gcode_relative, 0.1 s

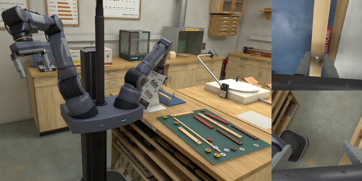R 254 -389 441, 35 20 -91, 50 -86 0, 110. L -211 598 61, 0 -5 -100, -1 -100 5, 25. Base. Camera 1176 -497 675, -80 50 -33, 52 85 4

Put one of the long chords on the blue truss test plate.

T2 G91 G1 X0.0 Y-0.8 Z-8.2 A1.3 B0.0 C0.2 S13.2
